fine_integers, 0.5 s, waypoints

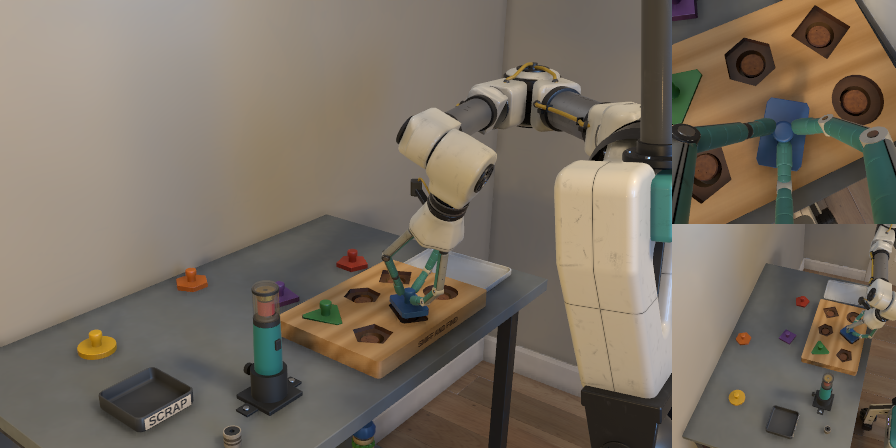R 426 -154 851, 40 -21 -89, -80 -56 -23, 15, tips 0 -15 199, 12 7 199, -11 7 199. Base. Camera -184 850 1425, 57 -74 -36, -80 -61 0
42603,-15408,85148,-26681,14681,-7381,1529,0,-1517,19895,1191,740,19935,-1099,682,19929,0,0,0

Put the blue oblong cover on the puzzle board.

42697,-15315,83977,-26638,14811,-7361,80,0,-629,19647,-209,-57,19336,104,3,19405,0,6,2
